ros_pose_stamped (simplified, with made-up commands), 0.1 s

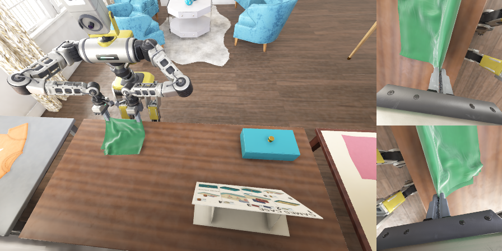R 294 -69 885, 18 0 -98, 98 -4 18, 4. L 298 127 885, 19 0 -98, -98 2 -19, 4. Base. Camera 879 511 1674, -57 -9 -82, -7 100 -6
right_pose: {position: {x: 0.2940, y: -0.0689, z: 0.8847}, orientation: {x: 0.719, y: 0.689, z: 0.066, w: 0.066}}
right_gripper: {position: 0.0037}
left_pose: {position: {x: 0.2983, y: 0.1269, z: 0.8850}, orientation: {x: -0.698, y: 0.710, z: -0.066, w: 0.066}}
left_gripper: {position: 0.0039}
base: {forward: 0.0000, left: 0.0000, turn_left: 0.000}

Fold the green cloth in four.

right_pose: {position: {x: 0.3197, y: -0.0677, z: 0.9280}, orientation: {x: 0.710, y: 0.694, z: 0.086, w: 0.086}}
right_gripper: {position: 0.0000}
left_pose: {position: {x: 0.3242, y: 0.1282, z: 0.9290}, orientation: {x: -0.696, y: 0.708, z: -0.085, w: 0.086}}
left_gripper: {position: 0.0000}
base: {forward: -0.0001, left: 0.0000, turn_left: 0.000}
